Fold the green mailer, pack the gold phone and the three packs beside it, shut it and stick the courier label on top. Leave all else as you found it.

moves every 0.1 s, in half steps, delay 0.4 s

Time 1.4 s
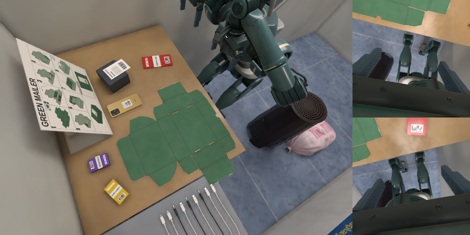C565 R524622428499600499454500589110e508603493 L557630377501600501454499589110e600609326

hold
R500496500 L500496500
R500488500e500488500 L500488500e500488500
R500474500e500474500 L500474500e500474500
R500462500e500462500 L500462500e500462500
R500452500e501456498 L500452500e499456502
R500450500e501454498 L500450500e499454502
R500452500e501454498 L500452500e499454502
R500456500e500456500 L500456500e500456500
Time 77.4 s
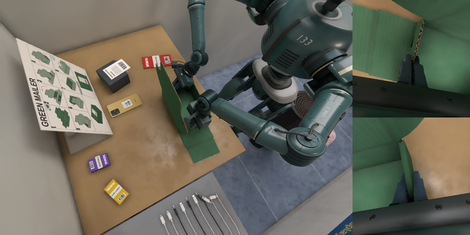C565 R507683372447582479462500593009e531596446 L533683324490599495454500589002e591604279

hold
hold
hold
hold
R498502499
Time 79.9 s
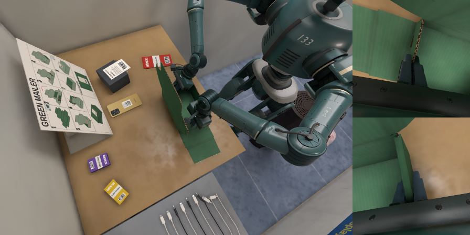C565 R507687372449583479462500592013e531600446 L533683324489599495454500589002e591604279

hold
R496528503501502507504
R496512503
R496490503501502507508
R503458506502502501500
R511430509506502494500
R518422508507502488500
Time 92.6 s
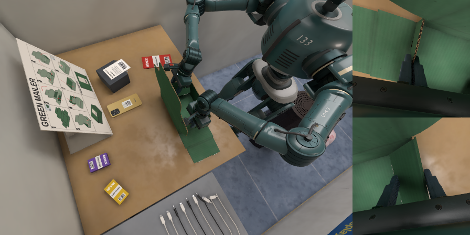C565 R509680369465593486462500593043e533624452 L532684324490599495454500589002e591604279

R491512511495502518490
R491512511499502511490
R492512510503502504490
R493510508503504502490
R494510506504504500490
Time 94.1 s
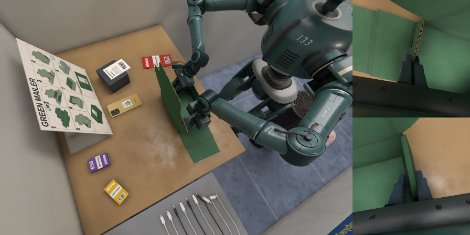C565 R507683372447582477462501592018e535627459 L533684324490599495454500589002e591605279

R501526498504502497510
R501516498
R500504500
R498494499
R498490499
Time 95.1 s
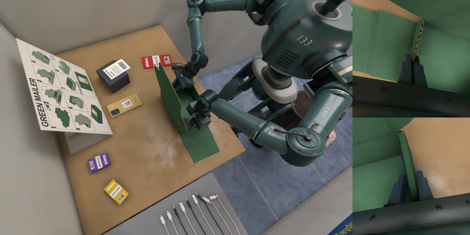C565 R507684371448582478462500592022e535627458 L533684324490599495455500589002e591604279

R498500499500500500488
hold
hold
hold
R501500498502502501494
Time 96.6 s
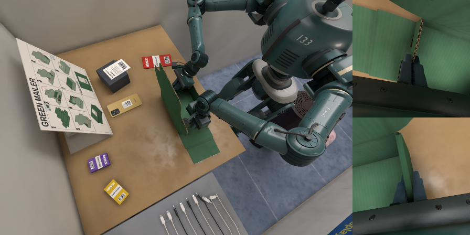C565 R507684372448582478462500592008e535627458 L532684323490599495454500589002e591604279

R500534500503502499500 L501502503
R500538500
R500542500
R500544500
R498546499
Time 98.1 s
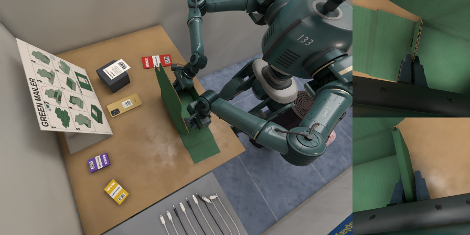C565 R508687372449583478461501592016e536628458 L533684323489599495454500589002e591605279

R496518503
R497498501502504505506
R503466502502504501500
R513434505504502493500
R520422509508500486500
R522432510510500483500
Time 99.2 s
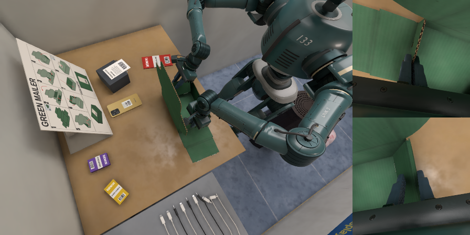C565 R512671374460590484462500593024e533618458 L533684324490599496455499589002e591605279

R500502500
hold
R499500502498500499521
R494492515493496492500
R490482531486494483534
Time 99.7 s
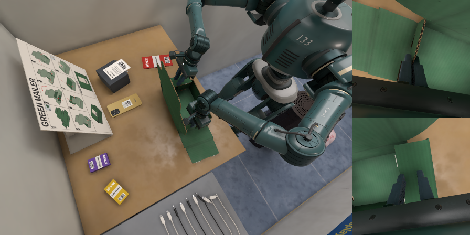C565 R513667374466593486462500593023e533617457 L533684324490599495455500589002e591604279

R483478548478492474500
R480482553471488470500
R478494556468488471500
R478504556465490472500
R480514553465490473500
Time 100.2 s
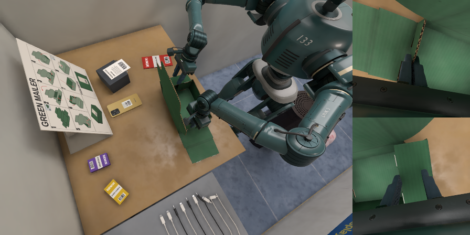C565 R512665378474594479460510591048e536616468 L533684324490599495455500589002e591604279

R481522547464490475500
R487532532463490477500
R495540518462492481500
R503540504468494484500
R505534498476496489500e518552496
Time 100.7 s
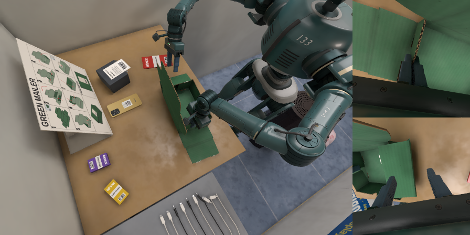C565 R506665393502586449458547578060e546621486 L533684324490599495455500589002e591604279

R505520496487496495500e515544494
Re508522498
hold
R500500500500500500500
R500502500
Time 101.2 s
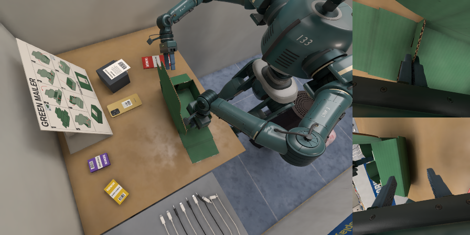C565 R506674396517567427463572558060e551632488 L533684324490599495455500589002e591604279

hold
R502502497
R518506469497502498500
R532512438495502497500
R526502432497502501500
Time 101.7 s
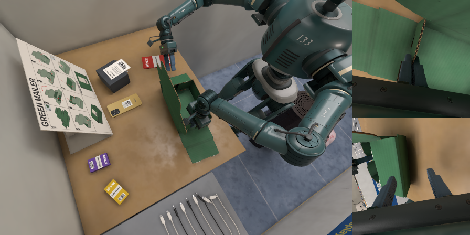C565 R506675396517566427462573557060e552633488 L533684324490599495455500589002e591604279

R511486444503502506500
R503480449518504512500
R506484444530508517503
R507488438537510520500
R507492438537510523506
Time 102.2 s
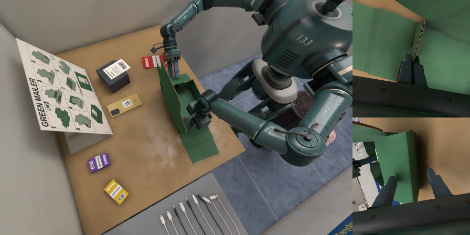C565 R511675384515565426462573557060e549635483 L533684324490599495455500589002e591604279

R501498457537510523500
R493508480537510520500
R490516494539512520500
R493520501541512521492
R496522503537512520500
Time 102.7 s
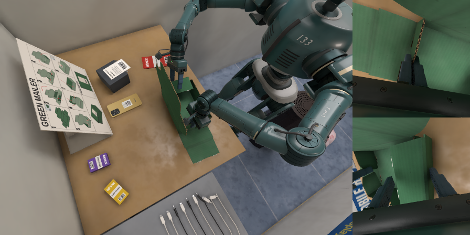C565 R512672370498585447457547577069e540630471 L532684324490599495454500589002e591604279

R494526506529510521483
R492530510520508522500
R494536510512506520473
R496538511504504518500
R495546513502502517465
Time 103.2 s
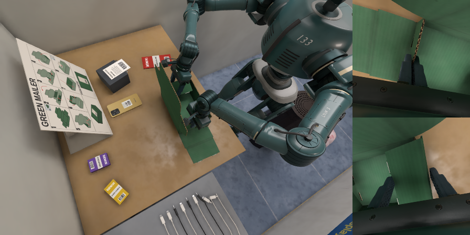C565 R511675368477595479461511592070e534625456 L533684324490599495454500589002e591604279

R493548521500502516500
R495520509494500519490
R497512510494500519490
R492510510495500518465
R492504510496500511500
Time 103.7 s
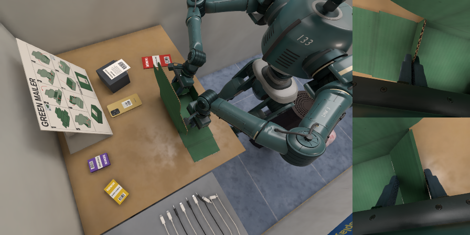C565 R509682370457589483464500593041e535627454 L532684324490599495455500589002e591604279

hold
hold
hold
hold
hold
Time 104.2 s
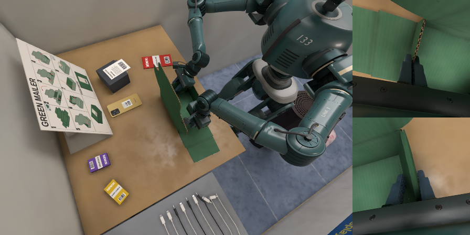C565 R508683372447582478463501593022e536629459 L532684324490599495455500589002e591604279

hold
R497504498
hold
hold
hold
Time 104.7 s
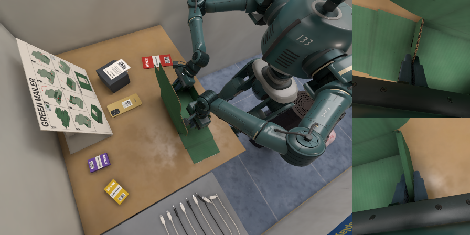C565 R508683372448582478462501593011e536629459 L532684323490599495454500589002e591604279

R497510498502506501506
R497518498
R497528501
R499538502
R500542500
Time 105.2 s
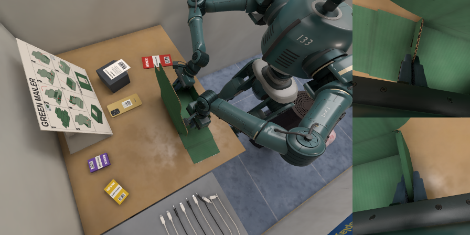C565 R508683372448582478462501592010e536629459 L532684323490599495454500589002e591604279

R501544503504504500500
R499546502
R499548502
hold
hold
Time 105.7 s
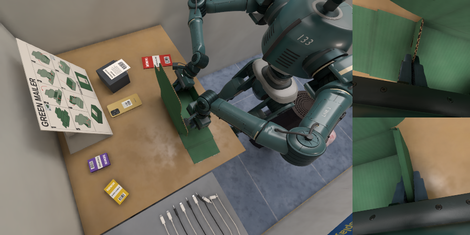C565 R508686372447582478463501593011e536630459 L533684323490599495454500589002e591605279

hold
R498542499500502504510
R498542499502502505503
R497540501502502505500
hold
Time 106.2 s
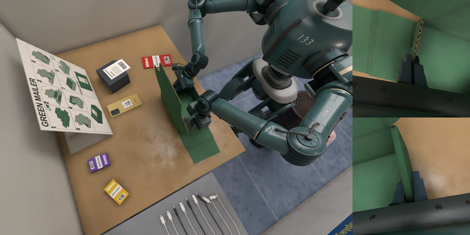C565 R508686372448583479463501593010e536630458 L533684323489599495454500589002e591605279

R497534501501502507504
R497518501
R497496501502502505506
R505466503503502499500
R513434505504502493500
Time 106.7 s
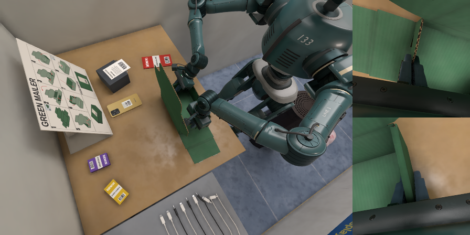C565 R508687372449584479463501593017e536630458 L533684323489599495454500589002e591605279

R518422508505502487500
R522430510508502482500
R518448508508500482500
R513466505507500483500
R506484501504500489500
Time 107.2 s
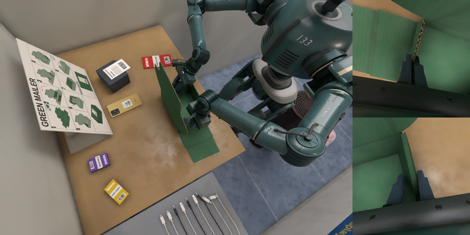C565 R511676373455587482464500593024e535624458 L533684324490599496455499589002e591605279

hold
hold
hold
hold
hold
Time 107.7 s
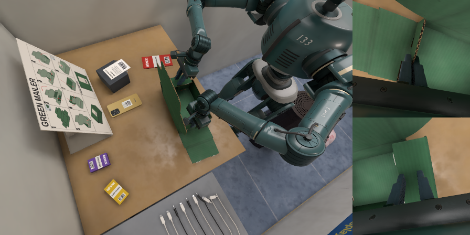C565 R514667375466593487464500593023e533619457 L533684324490599495455500589002e591604279

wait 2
R490500510505502503526
R479496521505502503540
R477500524491496495540
R483506522477490487536
R489512515470488483500
R495512504469488485500
R497512501469488485500
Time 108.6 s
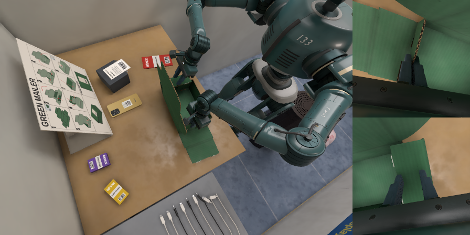C565 R511667377465593488464498593041e534619461 L533684324490599495455500589002e591604279

R500512500469486485503
R500514496462484481500
R502514492459484479500
R502508485467488486500
R504502477481494494494
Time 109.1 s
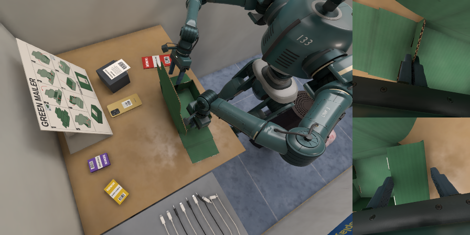C565 R509670380480590460456528585075e540623475 L533684324490599495455500589002e591604279

R506500469497500501500
R505502466511506509496
R505504466523510515500
R506506469528512520496
R503508474530514524500
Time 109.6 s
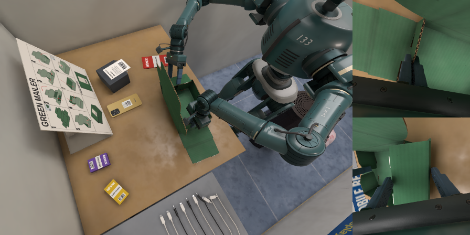C565 R510672376496577437453554570069e543628478 L533684324490599495454500589002e591604279

R502510480533516527495
R501512487531518526500
R499512493525516525496
R497516498521514521500
R497520501518512517495
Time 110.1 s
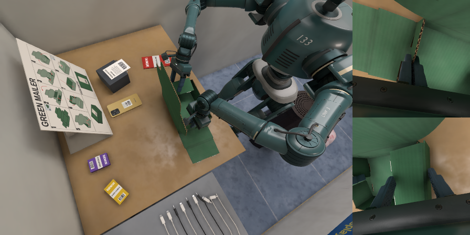C565 R511673369479586454453532582064e538626468 L533684324490599495454500589002e591604279

R497524505512508511500
R499526506505504507493
R497524510500502504500
R498524508498500503490
R496522511
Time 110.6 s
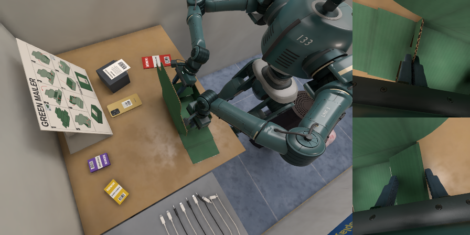C565 R510677367454587481463501593051e534626453 L533684324490599495454500589002e591604279

R496522511501500503490
R494524515501500503490
R493526517501500503490
R491526520503502502490
R487526523503504502490
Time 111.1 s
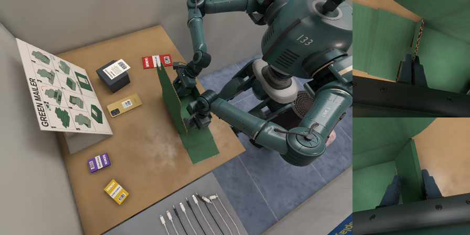C565 R510680369450584480464501593038e535628455 L533684324490599495454500589002e591604279

R488524521504502500490
R490522517505502498490
R492522514507504499490
R492522514507504499490
hold
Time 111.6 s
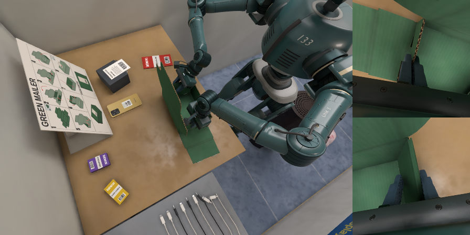C565 R509681371446581477463502593032e536629458 L533684324490599495455499589002e591605279

R493520512
hold
R493518512505504498490
hold
R494516510505504498490
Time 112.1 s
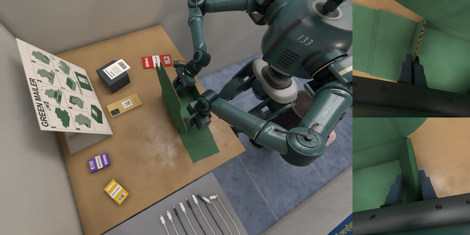C565 R509682371446581477463502593029e536629459 L533684324490599495455500589002e591604279

R494516510505502498490
R495516509504502500490
R495514509
hold
R495514509504504500490
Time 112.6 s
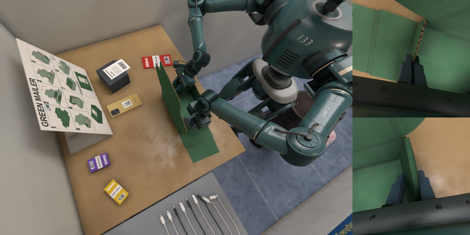C565 R508682371447582477463502593025e536629459 L533684324490599495455500589002e591604279

hold
R496512507504504500490
R497512505504502500490
R497510505504502500490
R497510505504502500490
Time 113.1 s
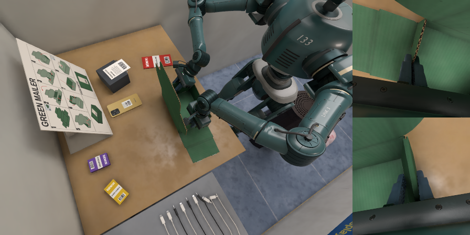C565 R508682372447582477463502593022e536629459 L533684324490599495455500589002e591604279

R498510503504504500490
hold
hold
hold
hold
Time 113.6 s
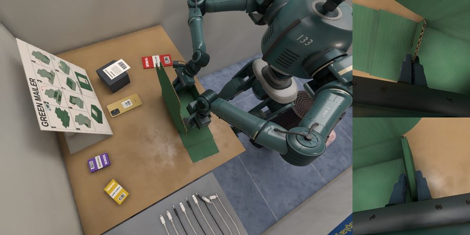C565 R508683372447582478463501593018e536629459 L533684324490599495455500589002e591604279

hold
hold
hold
hold
R498506499503500499493
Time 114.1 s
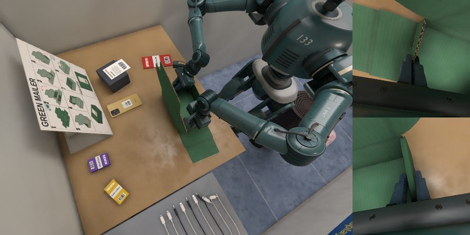C565 R508683372447582478464501593016e536629459 L533684324490599495455500589002e591604279

R498506499503500499494
R498506499502502501494
R500506500502502501495
hold
hold
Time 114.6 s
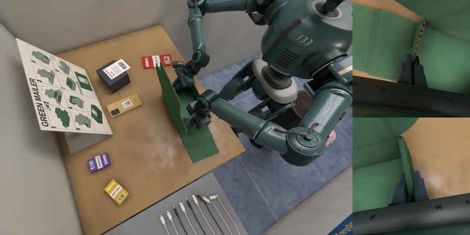C565 R508683372447582479463500593010e536629459 L532684324490599495454500589002e591604279

hold
hold
hold
R495512497500500500506
R492520493500498500500
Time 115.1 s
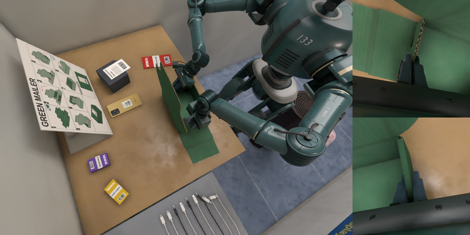C565 R508683372447582479463500593008e536629459 L532684324490599495454500589002e591604279

R493530496
R497534498501500498506
R500534500
R499538502
R499542502
R497544501
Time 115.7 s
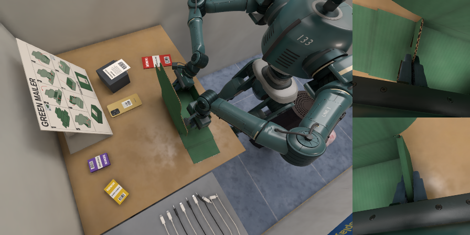C565 R507685372446581478462500592009e536630458 L533684324490599495454500589002e591604279

R497544501
R497544501
hold
hold
hold
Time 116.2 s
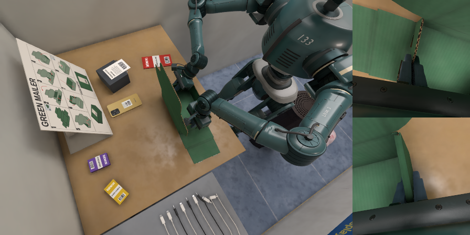C565 R507686372448583478462500593009e536630458 L533684324490599495454500589002e591605279

hold
hold
hold
hold
hold
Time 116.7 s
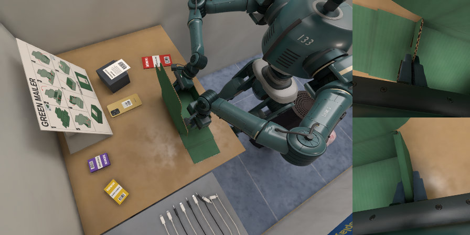C565 R507687372449583479462500593009e536630458 L533684324490599495454500589002e591605279

hold
hold
hold
hold
hold
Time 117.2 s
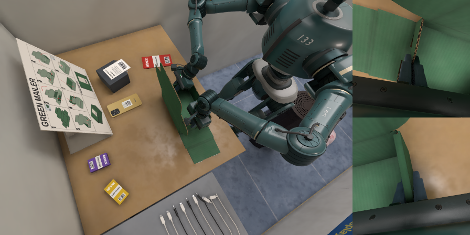C565 R507687372449583479462500593009e536630458 L533684324490599495454500589002e591605279

hold
hold
hold
hold
hold
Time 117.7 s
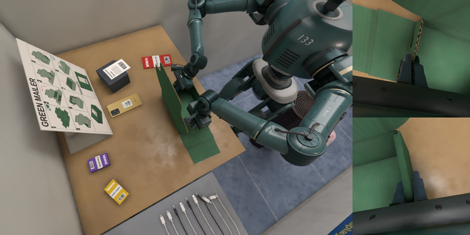C565 R507687372449583479462500593009e536630458 L533684324490599495454500589002e591605279

hold
R496542500
R496544500
hold
R496546500
